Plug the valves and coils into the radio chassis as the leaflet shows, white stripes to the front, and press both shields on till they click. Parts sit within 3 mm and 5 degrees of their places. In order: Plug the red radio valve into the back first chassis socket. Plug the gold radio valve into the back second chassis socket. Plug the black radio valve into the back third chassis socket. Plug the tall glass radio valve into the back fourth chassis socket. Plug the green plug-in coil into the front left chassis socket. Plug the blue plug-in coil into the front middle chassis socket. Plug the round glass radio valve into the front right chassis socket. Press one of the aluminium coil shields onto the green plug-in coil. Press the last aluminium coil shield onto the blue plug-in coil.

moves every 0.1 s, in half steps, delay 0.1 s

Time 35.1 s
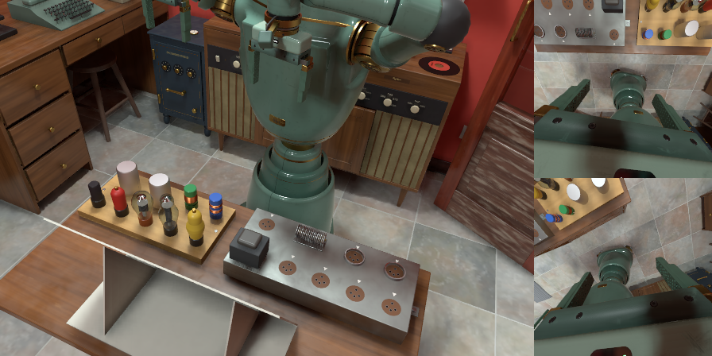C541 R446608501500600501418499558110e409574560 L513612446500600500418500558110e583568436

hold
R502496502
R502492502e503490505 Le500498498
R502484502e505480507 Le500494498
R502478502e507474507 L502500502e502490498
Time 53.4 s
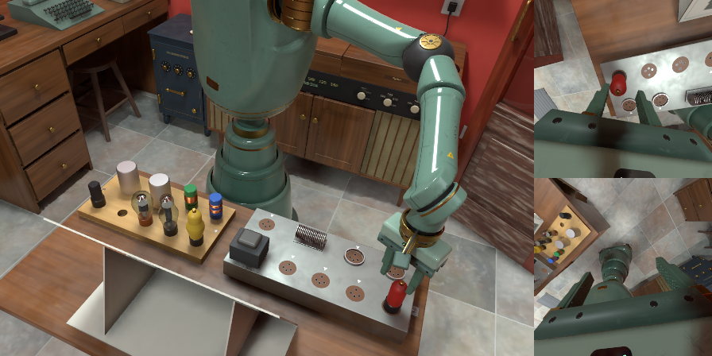C541 R392580517500600501435499576110e380542586 L572663368500600499433501574047e581584435

L439444527502504500500
L427460531502504500500
L412474537502504500500
L403484542502504500500
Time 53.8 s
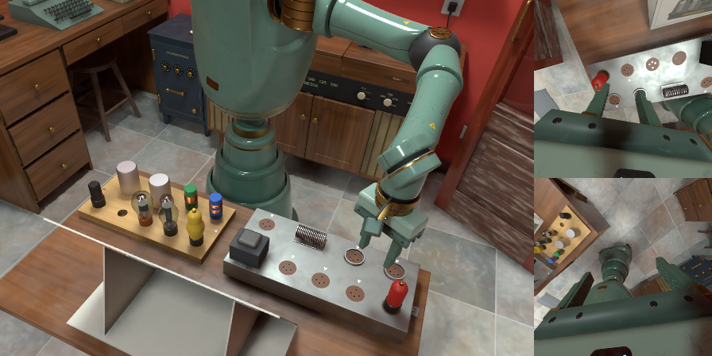C541 R392580517500600501435499576110e380542586 L556652375500600499435501576047e585583439

L398494543502504500500
L398504543502506500500e483502479
L396508543e475504476
L398510543502504502500e470502471
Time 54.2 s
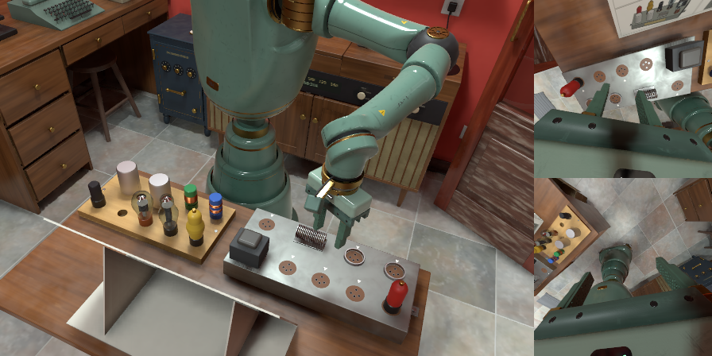C541 R392581517500600501435499576110e380542586 L537652383501600499438502578047e583582437

L400510544502506502500
L400512546502506500500
L400512544502506500500
L398510543
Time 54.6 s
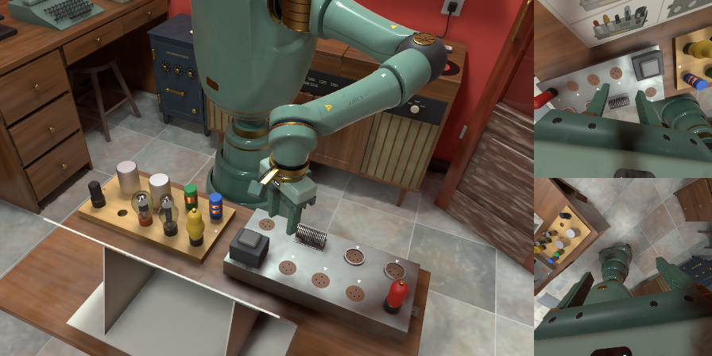C541 R392580517500600501435499576110e380542586 L515654392501600499441501580047e575583430

L400510544502504502500
L400512544502506500500e429500459
L403512542500506500500e423498462
L401512542500506502500
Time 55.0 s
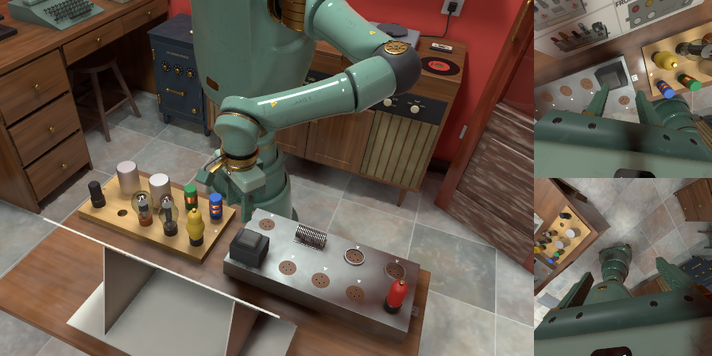C541 R392580517500600501435499576110e380542586 L493657401501600500443500583047e561583421

L407518541
L418520534500504500500
L442522526
L470520514
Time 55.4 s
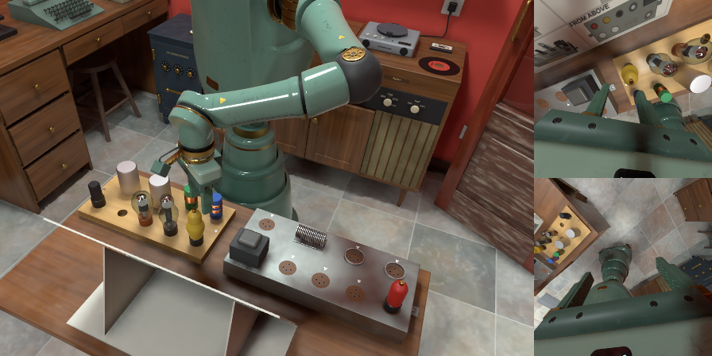C541 R392580517500600501435499576110e380542586 L474661409501600500446501584047e543585415

L491512507
hold
L502500500
hold
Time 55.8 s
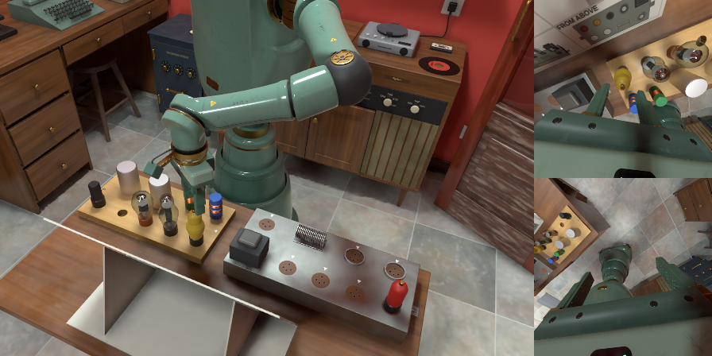C541 R392580517500600501435499576110e380542586 L471663410501600500446500584047e539586414

hold
L500510500
L500522498
L500540498500500502500
L500550498
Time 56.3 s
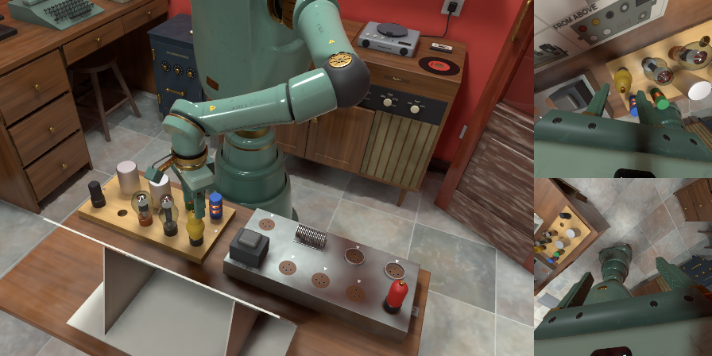C541 R392580517500600501435499576110e380542586 L471667410500600500446500584047e539587414

L500544500
L502528500
L502514500
hold
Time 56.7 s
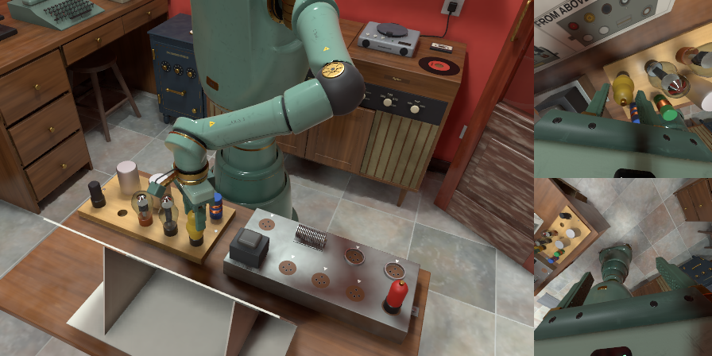C541 R392580517500600501435499576110e380542586 L472675409500600500446500584047e537591414

hold
L500498500502500500492
hold
hold
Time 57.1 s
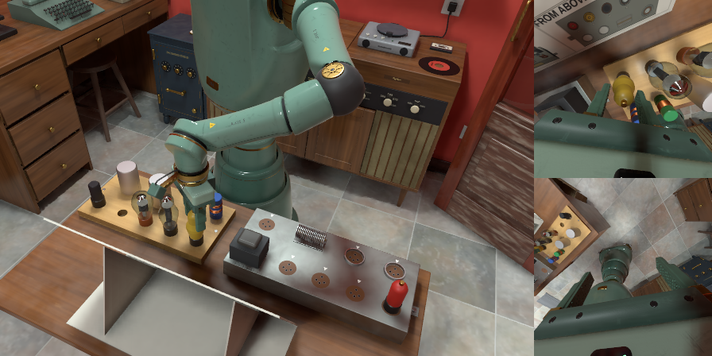C541 R392580517500600501435499576110e380542586 L472675409500600501446499584039e537591414

L500498502500500500492
hold
L500500500500500500492
hold
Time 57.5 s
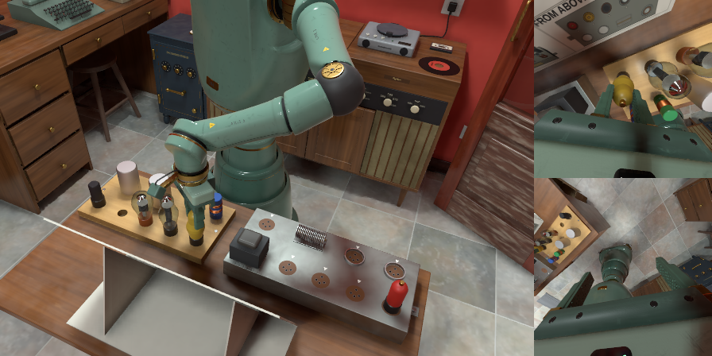C541 R392580517500600501435499576110e380542586 L471675409500600501446499584031e537591414

hold
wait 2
L500486502
L502468500
L504442499
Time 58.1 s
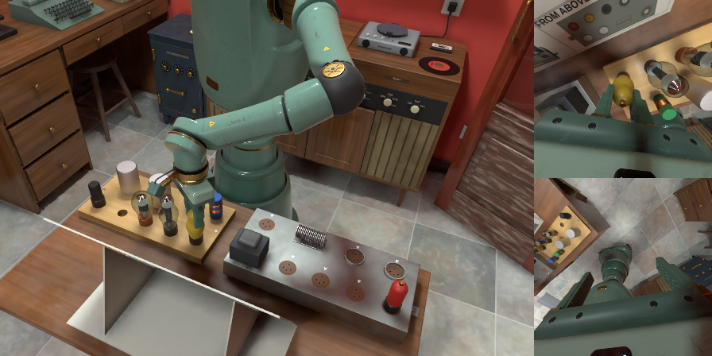C541 R392581517500600501435499576110e380542586 L471672409500600501446499584031e538590414

L509424497500498500500e522466501
L517420494e528460502
L526426492500496500500e536470505
L539434486500492498500
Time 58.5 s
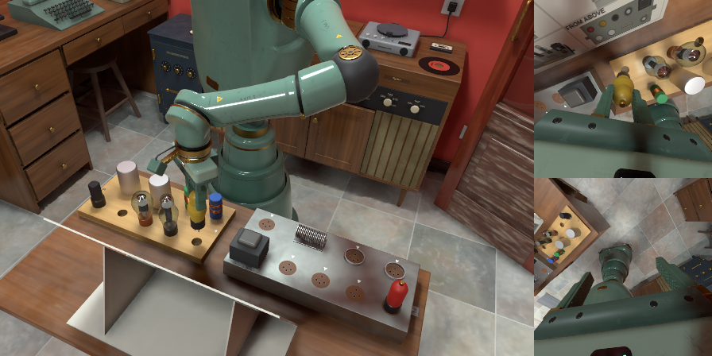C541 R392581517500600501435499576110e380542586 L474658408499600500445499584031e542584414

L552442479500490498500
L562454475500488498500
L571466472500486498500
L580478467500484498500
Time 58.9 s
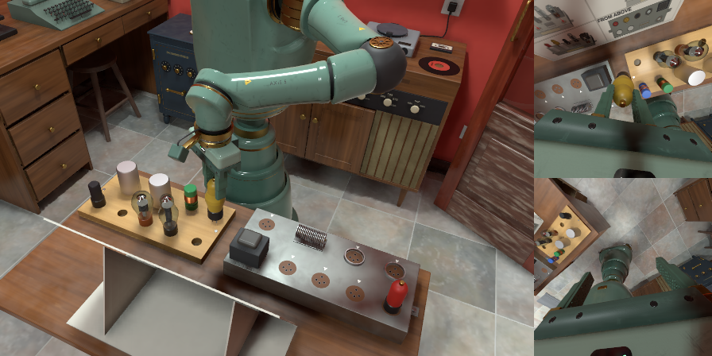C541 R392580517500600501435499576110e380542586 L485647404499600500439500579031e553581417

L590486463500482500500
L595496462500480500500
L597504460498480498500
L597508460498480498500
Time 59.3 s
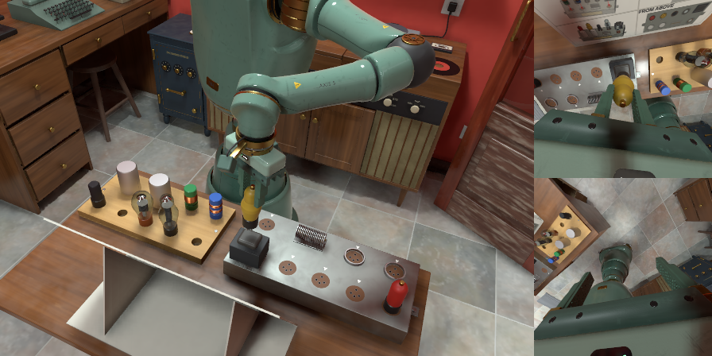C541 R392580517500600501435500576110e380542586 L505644396499600500428499570031e568582425

L597510460498480498500
L597512462500480498500
L597514462500480500500
L597516460498480500500e530508529
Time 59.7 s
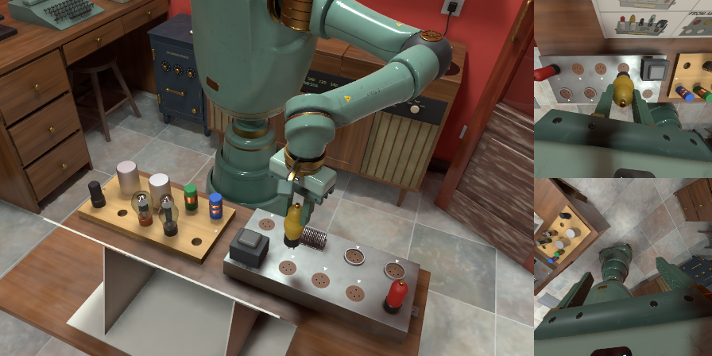C541 R392580517500600501435500576110e380542586 L526647387500600500419500558031e579583433

Re498502498 L597520460498480498500e525510524
L593526461498482498500
L588532465498482500500
L577542471498484500500
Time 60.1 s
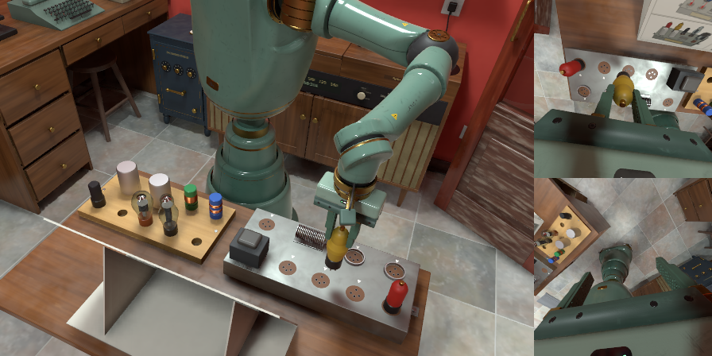C541 R392580517500600501435499576110e380542586 L547652379501600500411501546031e584584438

L558544476498488498500
L533540485
L511532494
L502518500
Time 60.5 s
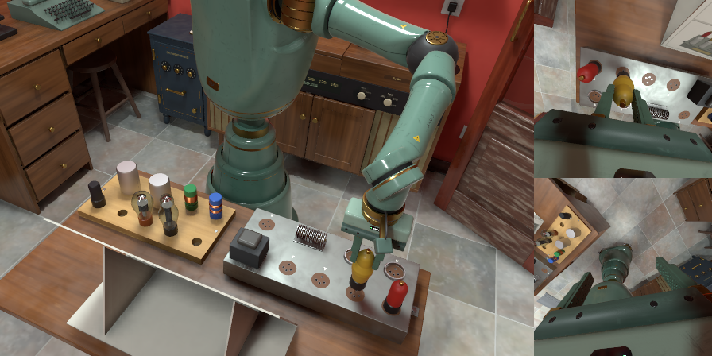C541 R392580517500600501435499576110e380542586 L557662374501600500408501539031e584584438

hold
hold
L500498500
L500498500500498500500
L498502500
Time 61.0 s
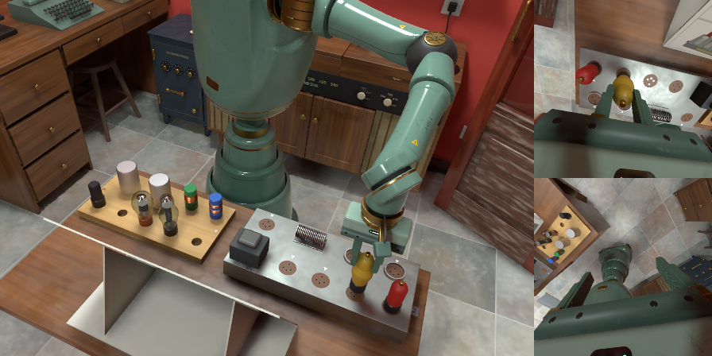C541 R392580517500600501435499576110e380542586 L558663374502600499408502539031e583584437

L498504500500498500500
L500508500
L500510502
L500510502
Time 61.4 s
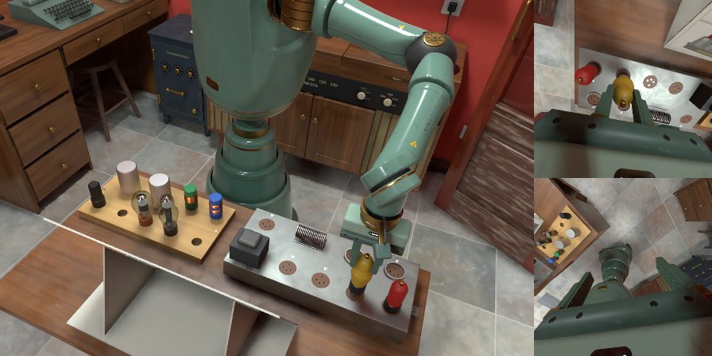C541 R392580517500600501435499576110e380542586 L557664374502600499408502538031e583584437

L502510500
L500510500
L500512500
L500516500
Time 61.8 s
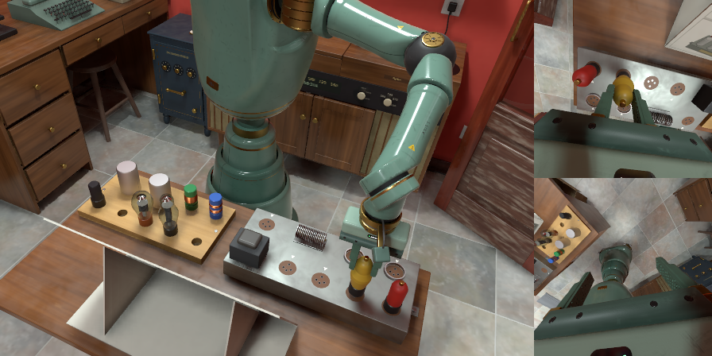C541 R392580517500600501435499576110e380542586 L557666374502600499408502538031e582584436

L500518500
L500516500
L500520500
L500524500
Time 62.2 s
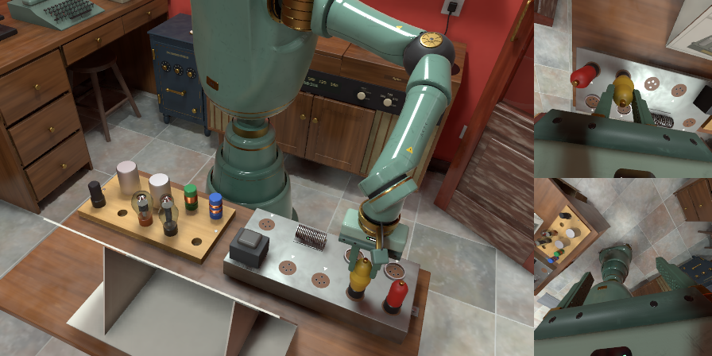C541 R392580518500600501435500576110e380542586 L557667374502600499408502538031e581584435

L500526500
L500502498500500500500
L500502500
hold
